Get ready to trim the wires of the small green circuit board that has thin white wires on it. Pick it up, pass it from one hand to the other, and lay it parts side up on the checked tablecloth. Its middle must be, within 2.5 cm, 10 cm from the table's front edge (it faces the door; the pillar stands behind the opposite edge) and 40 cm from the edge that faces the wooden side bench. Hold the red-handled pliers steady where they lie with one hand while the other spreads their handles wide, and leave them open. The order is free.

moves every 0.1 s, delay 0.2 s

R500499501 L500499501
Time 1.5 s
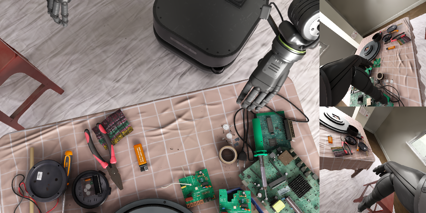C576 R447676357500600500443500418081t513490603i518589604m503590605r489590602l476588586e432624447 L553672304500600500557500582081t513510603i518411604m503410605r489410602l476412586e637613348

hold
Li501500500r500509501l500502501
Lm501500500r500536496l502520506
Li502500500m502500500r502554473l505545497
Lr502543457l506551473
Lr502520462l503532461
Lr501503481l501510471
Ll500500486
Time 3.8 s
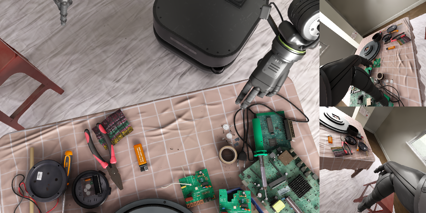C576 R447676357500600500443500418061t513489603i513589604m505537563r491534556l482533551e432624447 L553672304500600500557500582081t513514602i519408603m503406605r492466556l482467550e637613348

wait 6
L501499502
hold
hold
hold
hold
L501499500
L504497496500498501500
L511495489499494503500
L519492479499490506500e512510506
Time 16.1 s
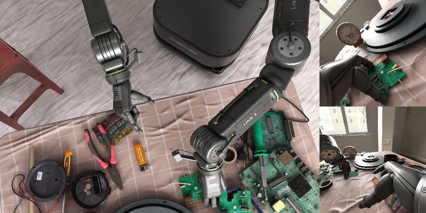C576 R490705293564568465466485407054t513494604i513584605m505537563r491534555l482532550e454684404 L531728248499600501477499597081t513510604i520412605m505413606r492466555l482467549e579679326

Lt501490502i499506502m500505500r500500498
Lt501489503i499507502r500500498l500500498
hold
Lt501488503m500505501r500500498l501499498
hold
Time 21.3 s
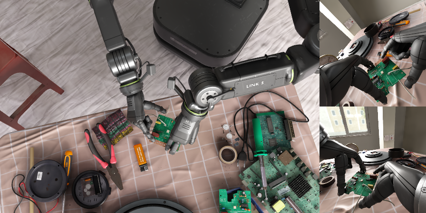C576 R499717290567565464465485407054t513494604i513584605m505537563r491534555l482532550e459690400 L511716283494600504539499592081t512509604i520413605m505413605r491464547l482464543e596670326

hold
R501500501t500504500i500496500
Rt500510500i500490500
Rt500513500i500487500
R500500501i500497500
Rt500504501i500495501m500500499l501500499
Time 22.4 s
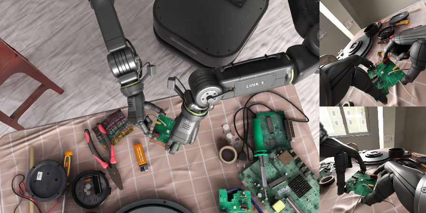C576 R499718289567565464465485408041t512503605i513575605m505537560r491534554l482533548e459691400 L511716283494600504539499592081t513509604i520413605m505413606r491464547l482464543e596670326

Rm500500497r500500498l500500498
hold
Rm501500498r500500498l501501498
Rm501500498r500500498
hold
Rm500500498r500501498l500500498
Lt501505498i501496498m500495499
Lt502511496i501498499
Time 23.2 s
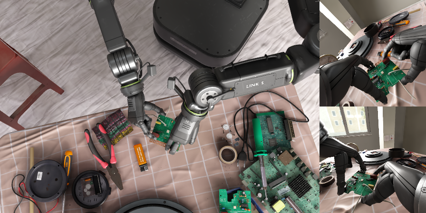C576 R499718289567565464465485408041t512503605i513575605m506537554r492534549l482534544e459691400 L511716283494600504539499592081t513509604i520413605m505413606r491464547l482464543e596670326

Lt503512495i501497499m500495499
Lt501507497i500495498m500495499
Rm500501499r500501499l500501500 Lt499502499i499495498m499496499
Lt498498501i498496498
Li499495498m499498500
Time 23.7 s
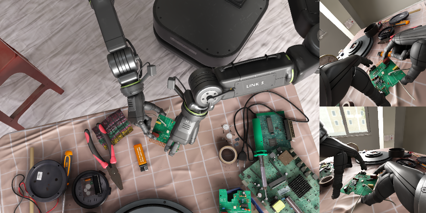C576 R499718289567565464465485408041t513503605i512575605m506537553r492535548l482534543e459691400 L511715283494600504539499592081t515520599i521408603m505406604r491464547l482464543e596670326

Li499495498
Li500495497m499499500
Li500498499m499498500
Li500498499
hold
Li500498499
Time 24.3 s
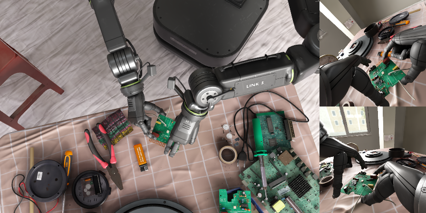C576 R499718289567565464465485408041t513503605i512575605m506538552r492535547l482535543e459691400 L511715283494600504539499592081t513518600i519401600m503402604r491464547l482464543e596670326

Li500498499
hold
R500499502 L500498501
R502501504t499512500r500501500 L500492501500502500500
R503504506500500499500 L500485500500503500500
R505507508501500498500 L500479498500508500500
R506510509502499496500 L499478495499513500500
R505515509502499495500 L499479490499518500500
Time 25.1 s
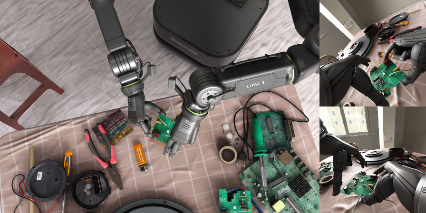C576 R499718290567565464465485408041t512503605i512575605m506538552r492536547l482535543e459691400 L511714283494600504540499592081t513518600i519398598m503402604r491464547l482464543e596670327

R504518508502499494500 L498483487499519500500
R502517506502499495500 L497485484500519500500
R502515504502499496500 L497488485500516500500
R501512503 L498491489500512501500
R501511502
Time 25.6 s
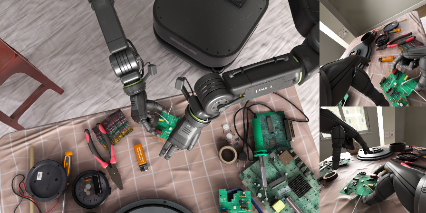C576 R501724292571561466465490407041t511503605i512575605m506538552r492536547l482535543e458695401 L511707279495600505557499582081t513518600i519398598m503402604r491464547l482464543e596669327

hold
R500504501
hold
hold
hold
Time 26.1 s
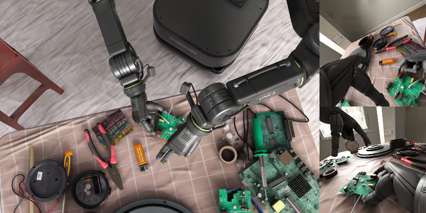C576 R501727293573560467465491407041t513503605i512575605m506538552r492536547l482535543e459698401 L510705277495600506566499575081t513518600i519398598m503402604r491464547l482464543e595670326

Rt498509500i501491500 Lt499490504i501514507m502511502r501502508l501503507
Rt499503500i500497500 Lt499485504i501521507m502517501
Rt500499500i500501500 Lt499483503i500521505m502518500
Rt500498500i500501500 Lt500487501i500511501m501512500l500500502
Rt499498500i500501500 Li500505500m500505500
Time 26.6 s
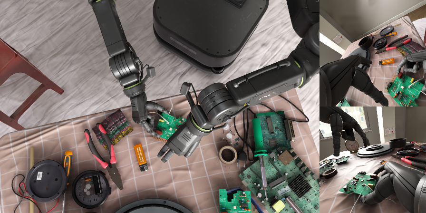C576 R501728293573560468465492407042t514503605i512576605m506538552r492536547l482535543e459698401 L510705277495600506566499575081t513511603i520411604m505412605r492466553l482467548e595670326

Rt499497500i500502500 Lt500500501i500504500m500505500
Rt499494500i500506500m500500502r500499501l500499501 Lt500485499i500514500m500512500
Rt498489499i501508500m500499505r500500503l500499503 Lt500494498i500508500m500507500
Rt497489498r500498505l500499504 Lt500500499i500498500m500498500
Rt497491497m500500505r500499503l500499507 Lt500508499i500492500m500493500
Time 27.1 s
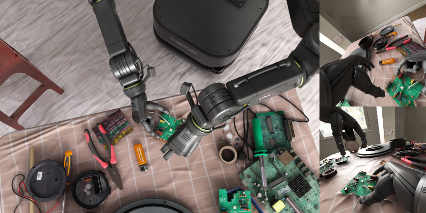C576 R501728293573560467465491407047t515500605i512580605m506538553r492536547l482535543e459698401 L510705277495600506566499575056t512496606i520427605m505427605r492466555l482467550e595670326

Rt497495498m500500505r500498503l500499506 Lt500506500i500494500
Rt497497498r500499503l500500507
R500500502m500500503
R498498503t498501500
R495494504t498503501r500500501l499500502
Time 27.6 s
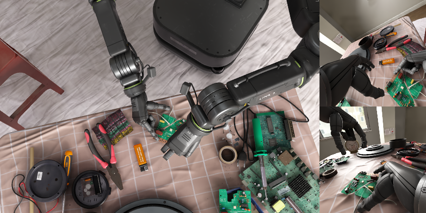C576 R501728293573560467465491407061t513488602i513586605m506537561r492534553l483532550e459698401 L511705277494600506566499575060t512497605i520425605m505424605r492466555l482467550e595670326

R491489505t499505502l499500502
R488484505t500505502l500499500
R488482506t501502501l501499498
R489482505
R492487504
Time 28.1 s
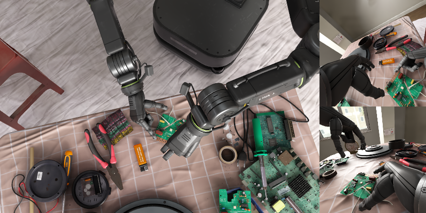C576 R499726294573560468465492407057t511492604i513586605m506537562r492533555l482532554e457697402 L510705276495600506566499575060t512497605i520425605m505424605r492466555l482467550e595670326

Rl500500499
hold
R499498502
Rl500501499
hold
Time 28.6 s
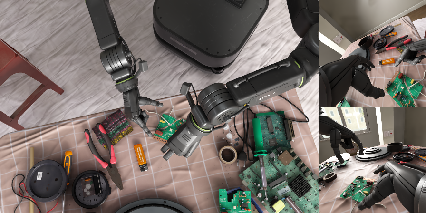C576 R496721295573560468465491407057t512492604i513586605m506537562r492533555l482532551e455695404 L510705276495600506566499575060t512497605i520425605m505424605r492466555l482467550e595670326

R499499501500501500500t501505501i500497501l500501499 L499499501t500498500i500503500m500503500
R491497500500503500500t501510500i500492500 L493501501498501500500t500493500i500509500m500508500
R481494499500507501500t500513500i499488500 L484504501496503500500t500489500i500512500m500512500
R467491498501513501500t500511500i500490500 L472508501494506500500t500489500i500512500m500512500
R457488497502518502500t500512500i500490500 L462511501491510501500t500490500i500505500m500505500e470506499
R451488496503522502500t500512500i500489500 L455514501489512501500t500497500i500505500m500505500e466506501
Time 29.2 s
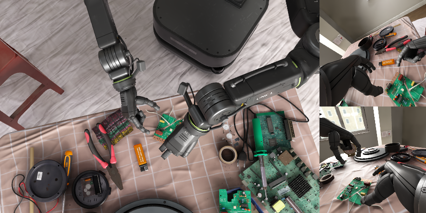C576 R493720294571561465462492408040t513504604i512575605m506537562r492533555l482533550e454694404 L508706276495600504567501574042t512489605i520435605m505434605r492466555l482467550e594670326

R449488495503524503500t500511500i500490500 L451515501486514502500t500497500
R450490493503525503500t500501500i500498500 L450515501485515502500i500502500m500502500
R450493492503526503500t500508499i501491499m500500499r500501499l500500499 L450515501485516502500t501489498i500505499m500504499r500500499l500500499
R450497490503526503500t500501500i500496500m499500500r499500500l501500500 L450516501485516502500t500497500i500502500m500502500r499500500l500499500
R451501488503526503500t500503499i500494499l501500500 L449516502485516502500t500501500i500499500m500500501l500500501
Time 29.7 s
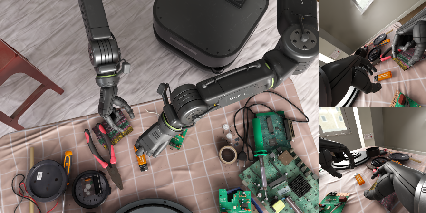C576 R474717292557564449438493422022t513516605i513564606m506537562r492533555l482533550e451686406 L491711276493599490578512561029t513482605i520441605m505440605r492466555l482467550e582672327

R451506486503525503500t501511498i501488497m500500498r500500499l500500499 L450516501486515502500t500504500m500499500l500500501
R452510484503524503500t500500501i500501500m500500501r500500501l499500500 L453515501487513502500t500502500m500499500
R457511485502520503500t499498501r500500501 L460512501490510502500
R466510488502516502500r500500501l500500501 L469510501492508502500
R478506493 L481506501
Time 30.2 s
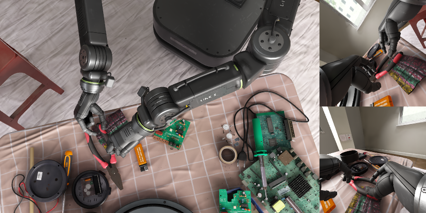C576 R455718286536568436416494446011t513523604i513555604m505537562r492534555l482533550e455685403 L472717275487596475588523542027t513480604i520441605m505441605r491466555l482467550e566679329

Rt500499500
hold
hold
hold
hold
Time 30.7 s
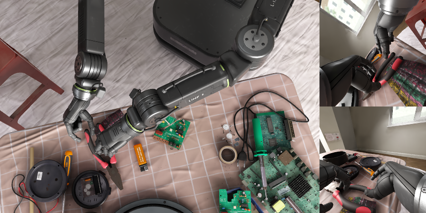C576 R447720283528570434411493455016t512519605i513559605m505537563r492534556l482533550e461687398 L465719275485594470590526536027t513481604i520441605m505441605r491466555l482467550e558682332

hold
hold
R502499501
hold
hold
R501499501
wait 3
R500505501 L499504501
R501510501 L498510500
R501515501 L498515500
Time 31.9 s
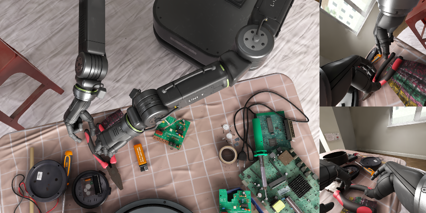C576 R447721283528570434411493455016t512519605i513559605m505537563r492534556l482533550e461687398 L465719275484594470590526536027t513481604i520441605m505441605r491466555l482467550e558682332

R501516502 L498516500
R501515502 L499515500
R501513502 L499514500
R501510501 L499509501
hold
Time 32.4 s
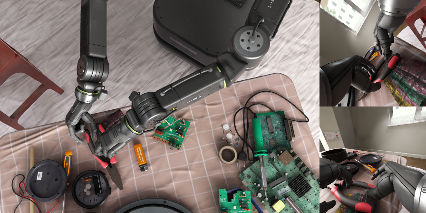C576 R447725283528570434411493455016t512519605i513559605m505537563r492534556l482533550e462690398 L465724275484594470590526536027t513481604i520441605m505441605r491466555l482467550e556685333

hold
Rt499499500
L500501501
Rt498499500
hold
Rt498502500i500498500 Lt501497500i500502500m500503500
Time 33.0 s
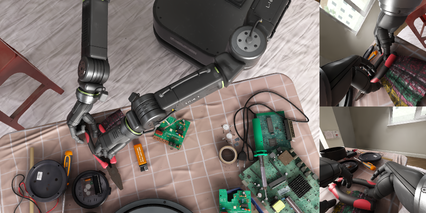C576 R447728283528569434411493455016t514520605i513559605m505537563r492534556l482533550e463691397 L464726275484594470590526536027t512480604i520441605m505441605r491466555l482467550e555686334

Rt498505500i499496500 Lt501495500i500505500m500505500
Ri500495500 Lm500505500
Rt498505500i500495500 Lt500496500i500505500m500505500
Rt498505500i500495500 Lt500496500i500505500m500505500
Rt498505500i500495500 Lt500501500i500505500m500505500
Rt498506500i500495500 Li500505500m500505500
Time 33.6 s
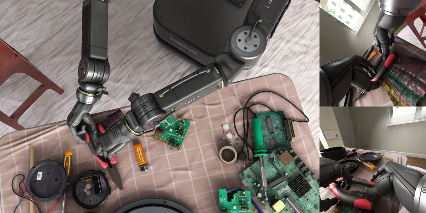C576 R447728283528569434411493455010t515523605i513555605m505537563r492534556l482533550e463691397 L464726275485594470590526536018t512477604i520446605m505447605r491466555l482467550e555687334

Rt498506500i500499500 Li500505500m500505500
Rt498506498i501494498m500500499 L501500501i500505500m500500499
Rt499514495i502486495m500500497r500500498l501500498 Lt501499500i500502500m500502499
Rt500522490i504479491 Lt501490498i499504498m500505498r500500499l500500499
Rt500524490i504479491m500500497r500500497 Lt502482494i498507496m499509496r500500497l501500498
